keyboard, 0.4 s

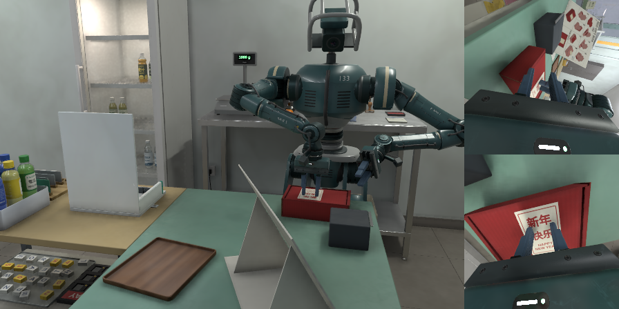R 263 482 1275, -1 100 1, -95 -1 30, 33. L 437 444 1299, -58 41 -71, -34 -91 -25, 30. Base. Camera 559, 0 26 96, 100 1 0

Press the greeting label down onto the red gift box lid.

R> d7 r8 w24
